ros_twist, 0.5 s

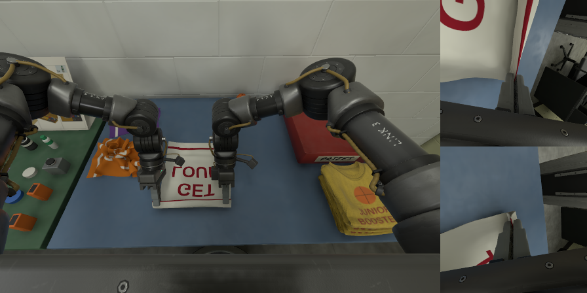R 327 -19 846, -62 -2 -79, -79 -2 62, 2. L 320 206 846, -61 -2 -79, -79 -2 62, 3. Base. Head 0 54. Camera 122 0 1430, 58 0 -81, 0 -100 0

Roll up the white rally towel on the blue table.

right_twist: {linear: {x: 0.036, y: 0.000, z: -0.020}, angular: {x: 0.00, y: 0.27, z: 0.00}}
right_gripper: {position: 0.001}
left_twist: {linear: {x: 0.037, y: 0.001, z: -0.021}, angular: {x: -0.01, y: 0.27, z: 0.00}}
left_gripper: {position: 0.005}
cmd_vel: {linear: {x: 0.000, y: 0.000}, angular: {z: 0.000}}
head: {pan: 0.00, tilt: 0.00}
